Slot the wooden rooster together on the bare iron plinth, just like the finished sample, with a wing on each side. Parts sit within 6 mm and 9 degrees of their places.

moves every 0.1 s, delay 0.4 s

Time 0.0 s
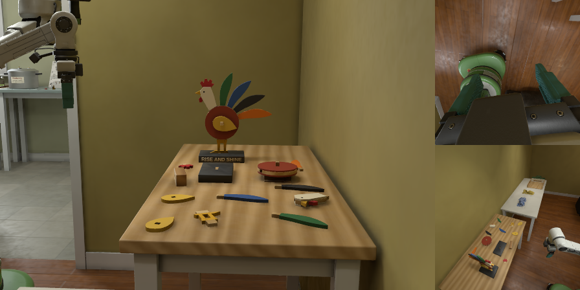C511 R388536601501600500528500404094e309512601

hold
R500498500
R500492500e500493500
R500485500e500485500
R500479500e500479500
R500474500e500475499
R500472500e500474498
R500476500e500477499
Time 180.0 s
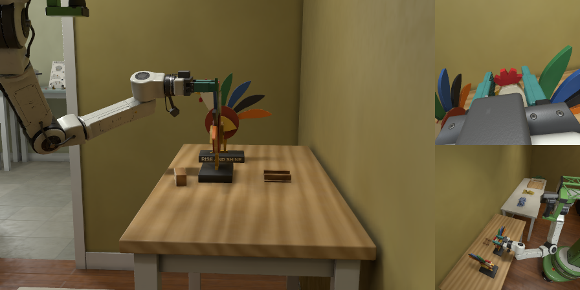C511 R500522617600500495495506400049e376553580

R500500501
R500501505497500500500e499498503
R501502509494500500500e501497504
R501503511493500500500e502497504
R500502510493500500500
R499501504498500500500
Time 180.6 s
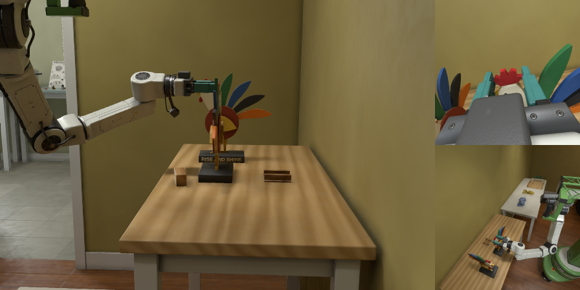C511 R500523618600500495495504400049e376553580

R500499497502500500500
R500498494504500500500
R500498495503500500500
hold
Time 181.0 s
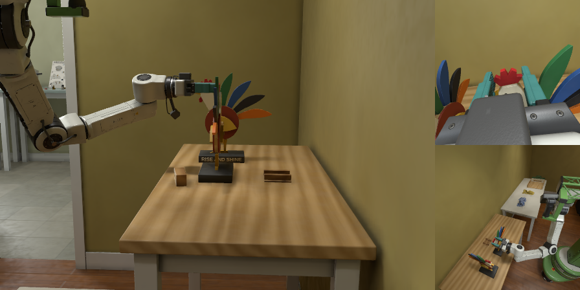C511 R500524622600500494494497400049e377552582

hold
hold
hold
hold
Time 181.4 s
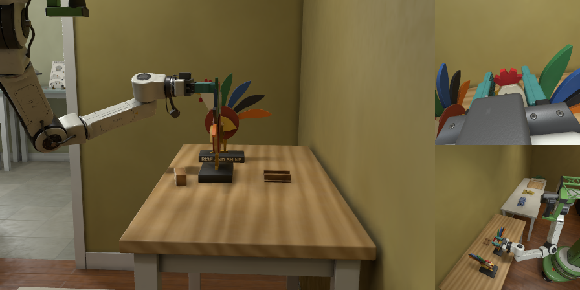C511 R501523620600500494494501400049e377552581

R499500500501500500513
hold
R500500500500500500500
hold
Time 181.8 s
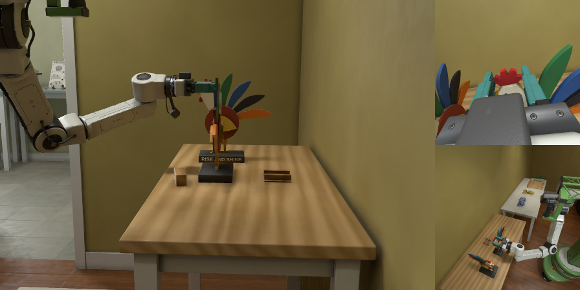C511 R501523620600500494494501400049e377552581

hold
hold
R498499500
R493499500
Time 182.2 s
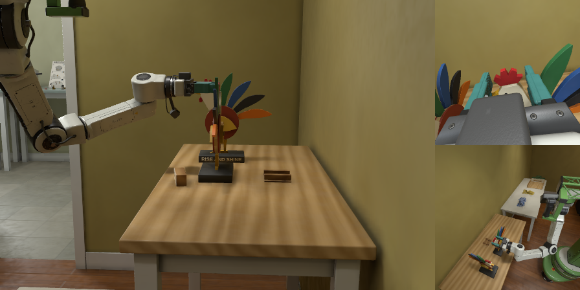C511 R500523620600500494494501400062e377552581

R486500500
R477500501
R469499502e480506491
R464495502e478505491
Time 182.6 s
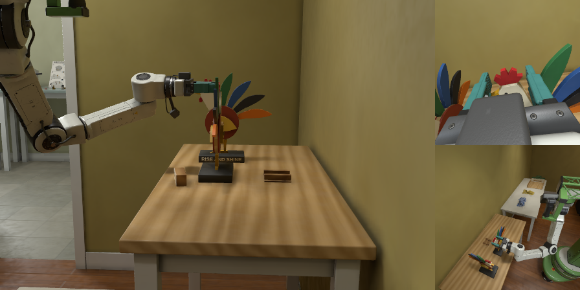C511 R499523620600500494494501400062e376553581

R463491502e479504491
R463490502e480504492
R465491502e482503492
R472493501e486502494
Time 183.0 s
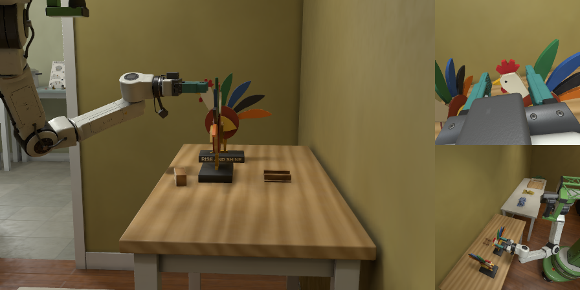C511 R487522621600500495495501400062e369555577

R480494500e490501496
R490497500
hold
R500500501
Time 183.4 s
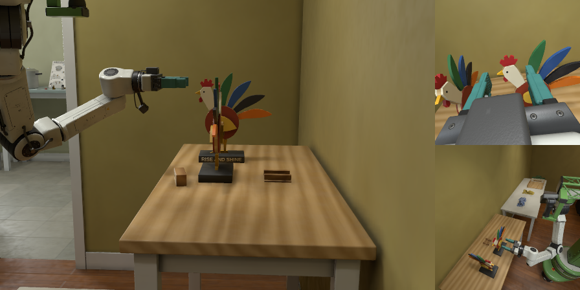C511 R473519621600500495495501400062e361557573

hold
hold
hold
hold
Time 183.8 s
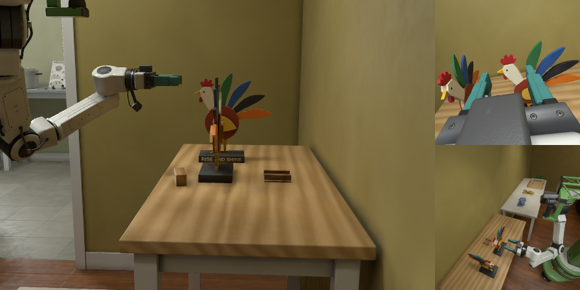C511 R470518621600500494494501400062e360557573

hold
hold
hold
hold
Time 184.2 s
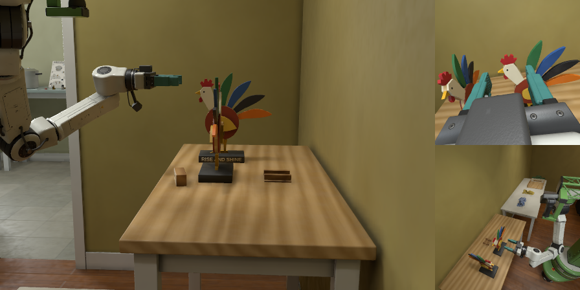C511 R470518621600500494494501400062e360557573

hold
hold
hold
hold
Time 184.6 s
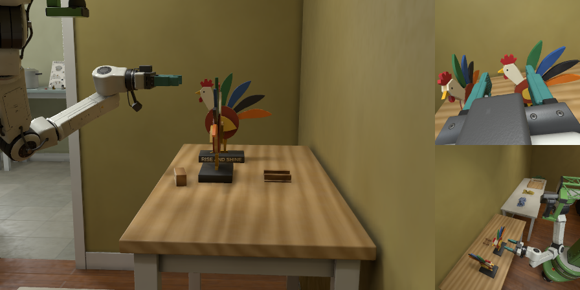C511 R470518621600500494494501400062e360557573

done
